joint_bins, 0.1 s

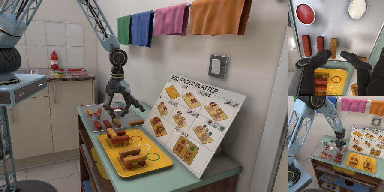R joints 14 30 14 121 -13 29 -17, 609 -19 918, 2 1 -100, 89 45 2, 25, tips 0 -25 176, 30 125 157, 0 23 178, -30 125 157. Torso joints 518. Camera 673 -961 1277, 6 96 -27, 100 -5 5

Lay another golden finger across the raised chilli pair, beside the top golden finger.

127 130 127 128 127 126 129 42 128 128 128 128 128 128 128 128 128 128 128 128 128
